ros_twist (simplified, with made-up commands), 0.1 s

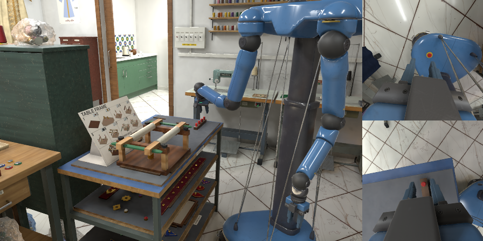R -36 -689 882, -44 -25 -87, -50 87 0, 39. L 175 213 567, 0 0 -100, 0 -100 0, 38. Base. Camera 1280 782 1436, -57 -76 -30, -80 60 0

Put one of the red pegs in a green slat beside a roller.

right_twist: {linear: {x: -0.001, y: 0.000, z: -0.041}, angular: {x: 0.00, y: 0.00, z: 0.00}}
right_gripper: {position: 0.039}
left_twist: {linear: {x: 0.000, y: 0.000, z: 0.000}, angular: {x: 0.00, y: 0.00, z: 0.00}}
left_gripper: {position: 0.038}
cmd_vel: {linear: {x: 0.000, y: 0.000}, angular: {z: 0.00}}
